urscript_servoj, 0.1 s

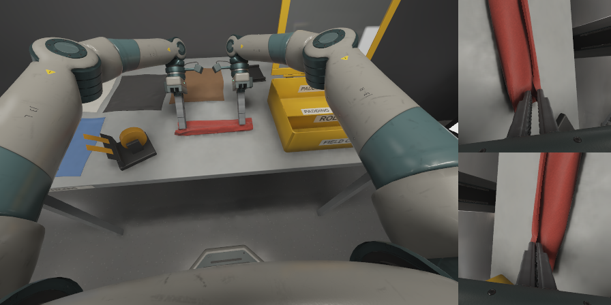R joints 92 8 -116 47 -48 106 -54, 621 -106 884, -64 0 -77, 77 -1 -64, 2. L joints 92 9 -117 48 -48 105 -56, 622 122 884, -64 0 -77, -77 0 64, 11. Torso joints 664. Base. Head -6 54. Camera 130 -7 1378, 57 -6 -82, -10 -100 0
servoj([1.5978, 0.1383, -2.0212, 0.8170, -0.8422, 1.8418, -0.9498]) # right
rq_move(252) # right
servoj([1.6089, 0.1625, -2.0489, 0.8327, -0.8291, 1.8329, -0.9773]) # left
rq_move(233) # left
set_torso([0.664])
set_base([0.000, 0.000, 0.0000])
set_head([-0.0989, 0.9494])

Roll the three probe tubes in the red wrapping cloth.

rq_move(255) # right
servoj([1.6170, 0.1727, -2.0461, 0.8615, -0.8256, 1.8253, -0.9616]) # left
rq_move(228) # left
